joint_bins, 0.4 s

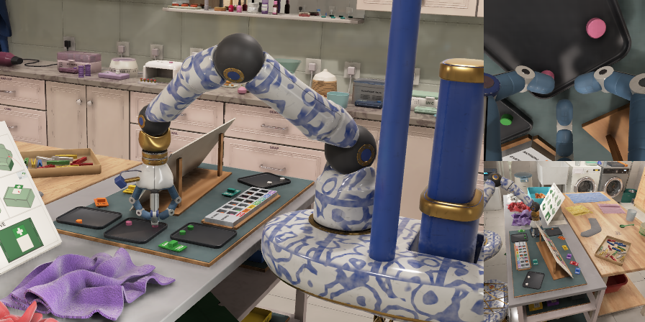R joints -55 50 -58 108 51 52 32, 500 82 23, 1 -5 -100, 50 -87 5, 23, tips 0 -20 132, 17 10 133, -17 10 132. Torso joints 484. Base. Camera -312 1440 608, 39 -88 -26, -91 -41 4

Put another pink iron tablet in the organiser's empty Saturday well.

127 129 128 126 128 129 131 43 128 128 128 128 128 128 128 128 128 128 128 128 128
